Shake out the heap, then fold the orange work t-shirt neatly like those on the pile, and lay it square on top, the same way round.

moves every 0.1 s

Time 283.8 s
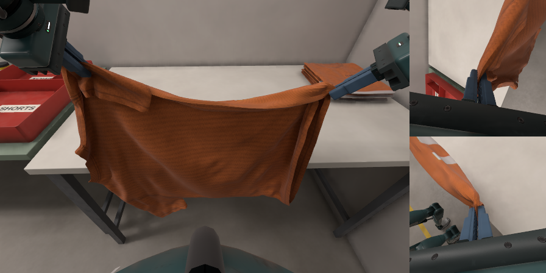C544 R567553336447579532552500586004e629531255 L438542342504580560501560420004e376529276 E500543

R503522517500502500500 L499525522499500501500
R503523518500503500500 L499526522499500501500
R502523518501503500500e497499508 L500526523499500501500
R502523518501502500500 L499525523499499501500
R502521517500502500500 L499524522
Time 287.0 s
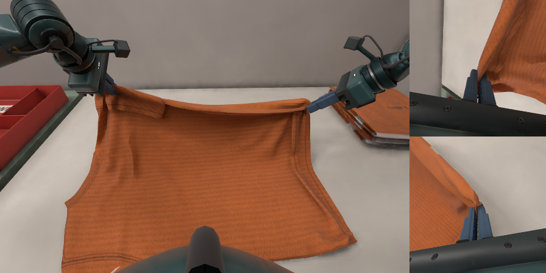C544 R569573352450579536558500581004e627532264 L438564362500582557500557418004e381537284 E500543

hold
hold
hold
hold
hold
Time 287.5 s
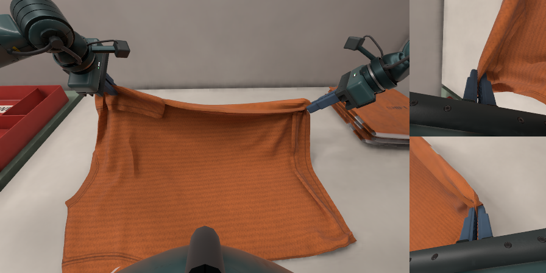C544 R569573352450579536558500581004e627532263 L438564362500582557500557418004e381537284 E500543

hold
hold
hold
hold
hold
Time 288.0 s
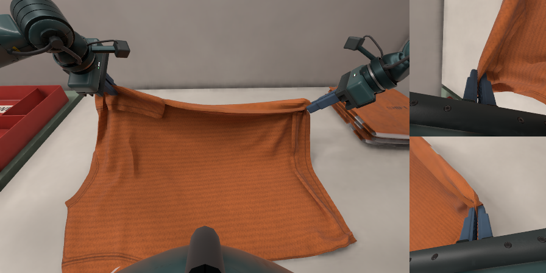C544 R569573352450579536558500581004e627532263 L438564362500582557500557418004e381537284 E500543

R500502504 L500502505
R500504509500501500500 L500505510501500500500
R501507515500502500500 L500508516502500500500
R501509519501503500500 L499510520503500500500
R501512522501504501500 L499512525504500500500
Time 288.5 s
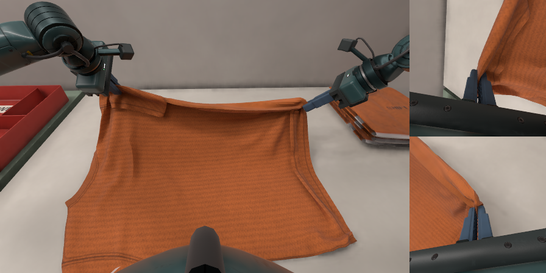C544 R569576358450578537560500580004e625532268 L438567368500581559500559419004e383538286 E500543

R501513526501504501500 L499514529504500500500
R501514527501505500500 L499516529504500500500
R501515526501505500500 L499516529505500500500
R501515525501505501500 L499517528505500501500
R501515525501504501500 L500517528505500501500
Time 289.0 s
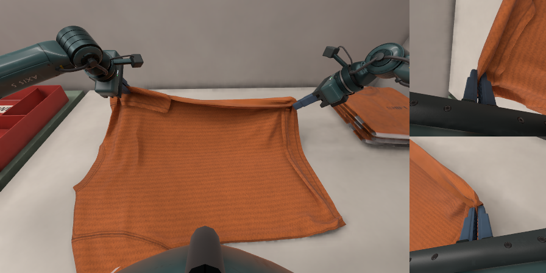C544 R569583370452578541566500575004e620534277 L437575382500576565500565424004e388543292 E500543

R501515525501504500500 L500517528504500500500
R501515524501505500500 L499517527504500500500
R501516523501505500500 L499517526504501500500
R501516522501505501500e487505515 L499518525504501500500
R501516522501505501500 L499518525504500500500
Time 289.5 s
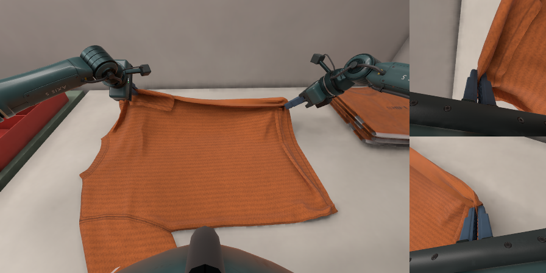C544 R569592384455576546572500569004e613538287 L437585398501572570499570429004e395548297 E500543

R502516522501505500500 L499519524504500500500
R502517521501506500500 L499520524504500500500
R502517520501506500500 L499521524503500500500
R502517520501505500500 L499520523503500500500
R501517519501505501500 L499520522503500500500
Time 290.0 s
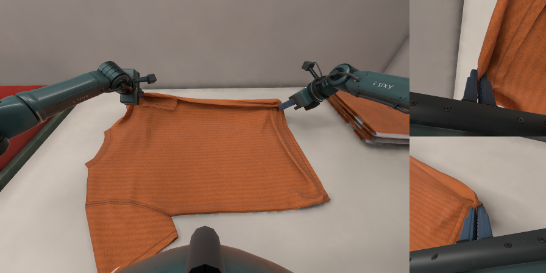C544 R570601395459575551578500563004e604543294 L437596411501568574499574432004e404554302 E500543

R501515517501505501500 L499519520503499501500
R501513514501504500500 L500516516503499501500
R501510511501503500500 L500512512
R501507508501503500500 L499508509502500500500
R501504504 L499504505
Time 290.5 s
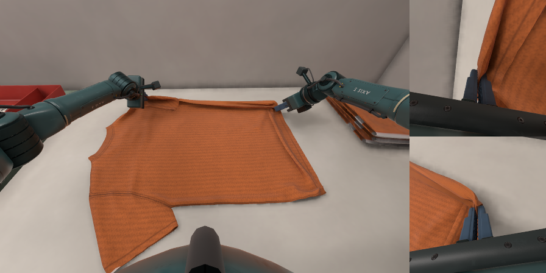C544 R571607402461574555582500558004e598549299 L437604419500565576499576435004e413558306 E500543

hold
hold
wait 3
L499501500
hold
hold
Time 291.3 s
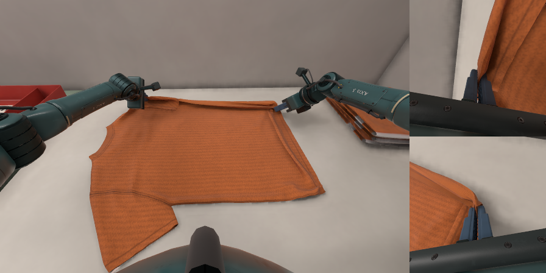C544 R571607403462574555582500557004e597549299 L436605419500564577499577436004e414559306 E500543

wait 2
R501498500 L500497498
R501497499 L500493496499500500500
R500495499499500499500 L500489494498500500500
R500494498498499499500 L500486492498500500500
R501492497498499499500 L500484489498500500500
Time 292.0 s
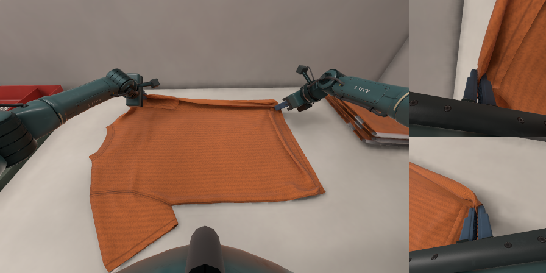C544 R571606402462575554582500558004e598548299 L436601416500566575500575434004e410556305 E500543

R501491496498499499500 L501481487497500500500
R501490496498499498500 L501480485496500500500
R501491495498499498500 L501480483496500500500
R501491494498499498500 L501482481496500500500e485485493
R501492494498499498500 L501483481496500500500e486488492
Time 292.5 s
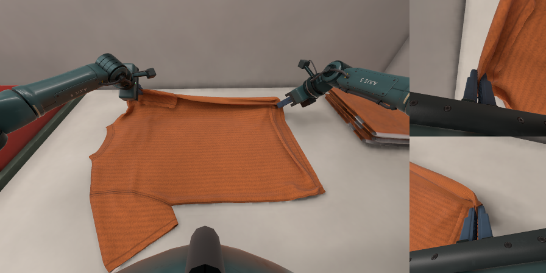C544 R571601399463578550580500560004e599544298 L437590408500570571500571430004e403550302 E500543

R501492494498499498500 L501486481496500500500e487490492
R500493494497499498500 L501489480496500500500
R500495493497499498500 L501492479495500500500
R500495493497499498500 L501494478494500500500
R500496491497499498500 L501495477494500500500
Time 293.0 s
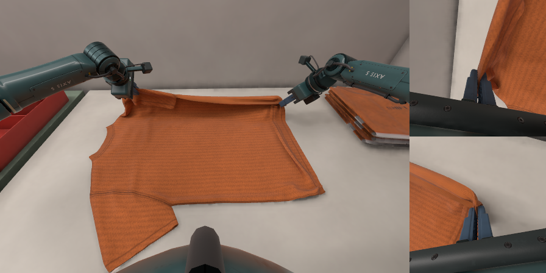C544 R571598396465582545579500562004e600540297 L438585397500576565500565424004e396546298 E500543

R501496490497498498500 L501496475493500500500
R501496490497498497500 L502497474493500500500
R500497489497498497500 L501497473493500501500
R499497489497498498500 L501498473492500500500
R500497489497498498500 L501498473492500500500
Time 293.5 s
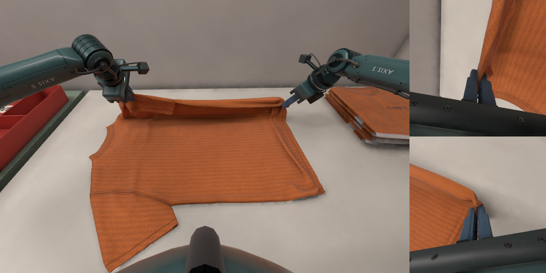C544 R571596390467586540576500565004e603537295 L438583383500583555500555417004e391544294 E500543

R500499489497498497500 L501500474492500500500
R500499489497498497500 L501500474492500500500
R500500490497499498500 L501501475492500500500
R500501490497499498500 L502502476492500500500
R500501490497498498500 L502504477492500500500
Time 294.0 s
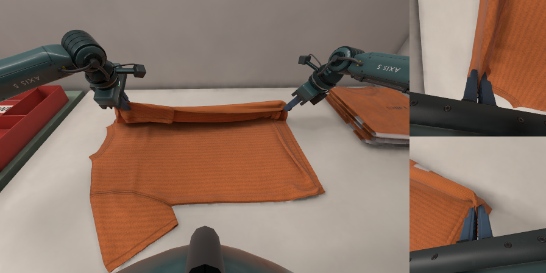C544 R571595385469589535575500567004e605534294 L439583371500589545500545411004e388543291 E500543

R500502490498498498500 L501506477492500500500
R500503491498499498500 L501508477491500500500
R499504491498499498500 L501510478491500500500
R499504491498498498500 L501510480492500500500
R500504492498499498500 L501510482492500500500
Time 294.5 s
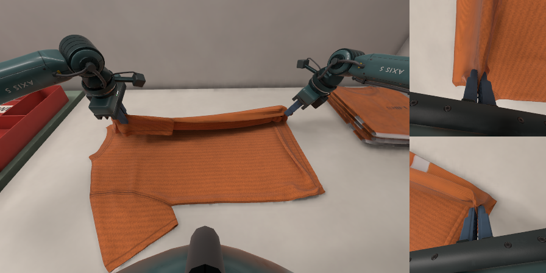C544 R571597380472591530572500569004e606533292 L439588358500595530500530405004e386543289 E500543

R500503493498499498500e500495499 L501509484493500500500
R500503494 L501508487495500500500
R500502496499499499500 L500506490496500500500
R500502497 L500505493497500500500
hold
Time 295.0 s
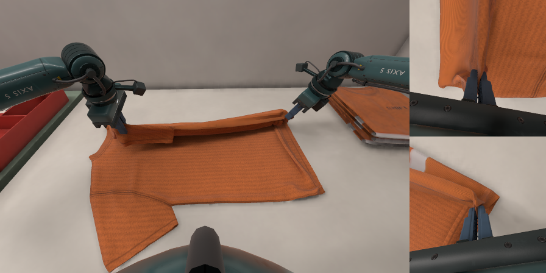C544 R571599377473593527571500570004e607532291 L440592351500598521500521402004e385544289 E500543

hold
R501500500
hold
hold
hold
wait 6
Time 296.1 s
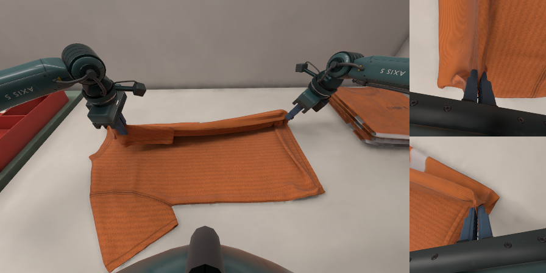C544 R571599377473593527571500570004e607532291 L440592351500598521500521402004e385545289 E500543

R500502500 L500502500499500501500
R500503500 L500504500
R500505501 L501507501498500500500
R499506501 L501509502498500500500
R499507501499500500500 L500510502497500500500
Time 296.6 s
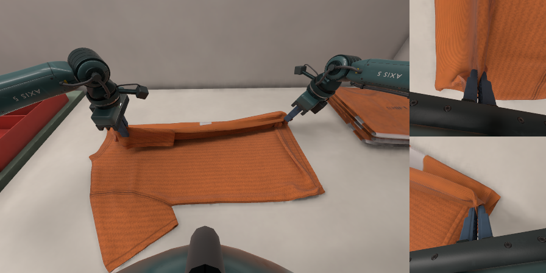C544 R570601377473593527571500570004e607533292 L440595352500598519500519402004e386545290 E500543

R500507502 L500511503497501500500
R500507503 L501511503497501500500
R500507503 L501511504497500500500
R500507503 L500510505497500500500
R500506503 L500510506497500500500
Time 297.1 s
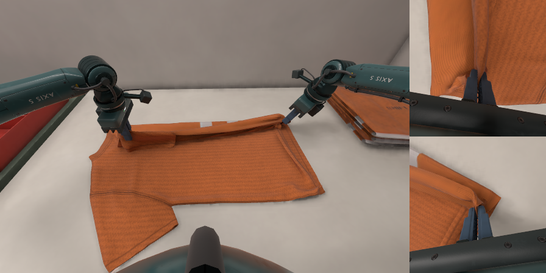C544 R570605379473593526571500570004e605535294 L440601354500599513499513401004e389548292 E500543

R500506504 L500509507497500500500
R500506505 L500509508497500500500
R500505506500500499500 L500509509498500500500
R500505506 L500509510498500500500
R501504506 L500508510497500500500
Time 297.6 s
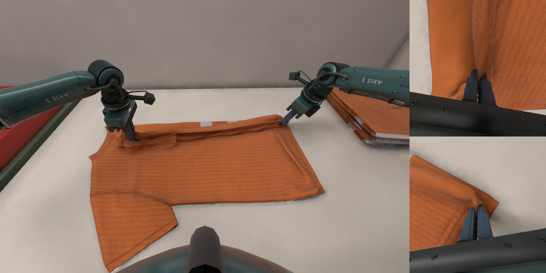C544 R571608381474593526571500570004e602537296 L441606359500600508499508400004e393550296 E500543

R501505506 L500508510497500501500
R500505506 L500508510497500501500
R500504506 L500507509497500500500
R500504505 L500506507497500500500
R500504505 L500505506497500500500
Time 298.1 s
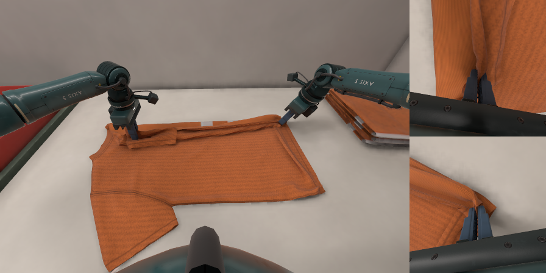C544 R570610384474593526571500570004e599540298 L441609363500600502499502400004e399551300 E500543

R500503504 L500504505497500500500
R501502503 L500502504498500500500
L500501503
hold
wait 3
R500500501 L500499500
